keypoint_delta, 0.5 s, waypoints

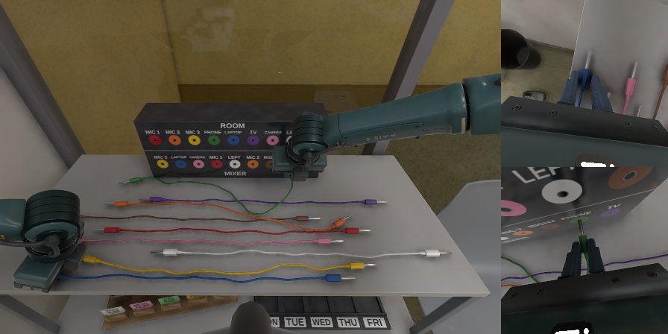R 105 419 453, 1 87 48, 100 -1 0, 13. L -382 465 215, -48 88 0, 0 0 100, 22. Base. Head 0 41. Camera 1282, 0 66 75, 100 0 0

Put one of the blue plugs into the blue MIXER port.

R500501500513498504488498504 L500502500500501501500501501 B499500500
